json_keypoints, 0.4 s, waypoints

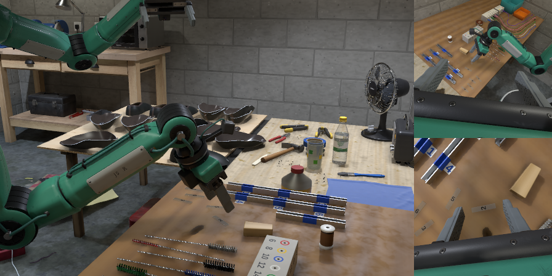R 606 -229 56, 46 11 -88, 24 -97 0, 63. L 585 109 416, -5 -88 -47, -100 7 -2, 110. Camera 315 -1065 479, 29 91 -30, 95 -30 0
{"right": {"points": [550.8, -242.2, 162.0, 596.3, -188.3, 56.4, 616.0, -269.1, 56.4]}, "left": {"points": [591.5, 214.1, 473.4, 520.5, 112.9, 415.5, 650.2, 104.4, 417.4]}}

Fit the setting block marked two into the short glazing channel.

{"right": {"points": [558.6, -238.9, 119.1, 603.0, -184.0, 13.5, 625.3, -264.1, 14.0]}, "left": {"points": [591.2, 214.1, 473.6, 520.4, 112.9, 415.5, 650.1, 104.4, 417.6]}}
